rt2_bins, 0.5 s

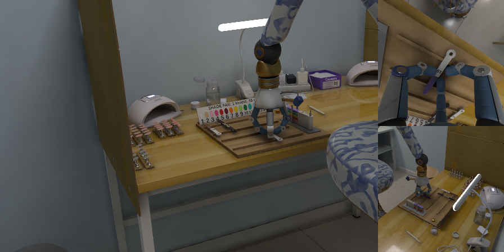R 424 183 22, -1 -2 -100, -9 100 -2, 20, tips 0 -18 133, 15 9 132, -16 9 132. Base. Camera -647 690 477, 92 -22 -33, -26 -96 -8

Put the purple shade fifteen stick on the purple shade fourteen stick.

0 128 128 127 128 128 128 237 128 132 128 125 126 128 131 126 128 128 128 128
